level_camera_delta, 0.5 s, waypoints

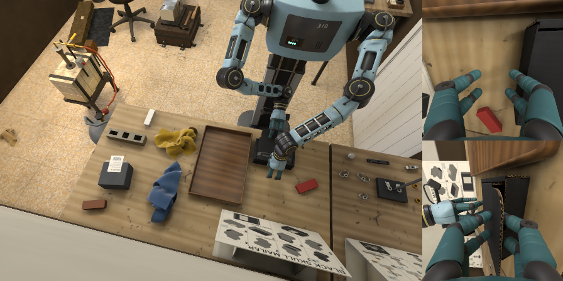R 297 971 518, -20 47 -86, 10 88 46, 1, tips 19 -7 126, 19 10 130, -19 10 131, -19 -10 128. L 274 994 349, -3 98 -17, 21 18 96, 45, tips 19 35 132, 19 -26 131, -19 -27 131, -19 31 132. Base. Camera 1054, -1 89 46, 100 1 0

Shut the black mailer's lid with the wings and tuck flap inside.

R496448482472500506499t500501499i500499500m500499500r500502500 L500500500500500500493t500493499i500500500m500500500r500497500 B500501500
